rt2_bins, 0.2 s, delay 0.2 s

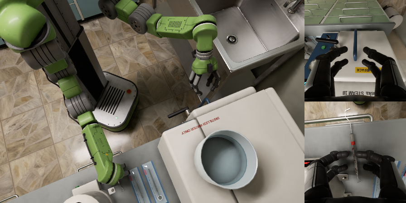R 409 -490 2, -4 -4 -100, 74 67 -5, 13, tips 19 -21 131, 18 8 128, -18 26 130, -18 -26 131. L 643 -31 286, 35 -40 -85, 75 67 -1, 37, tips 18 26 147, 18 -26 147, -18 -26 147, -18 26 147. Camera 553 -421 1093, -10 30 -95, 93 38 2

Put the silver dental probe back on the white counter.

0 128 128 136 128 128 128 156 128 128 128 128 134 128 128 128 128 128 128 128 131 124 120 128 128 128 180 128 128 128 128 128 128 128 128 128 128 128 128
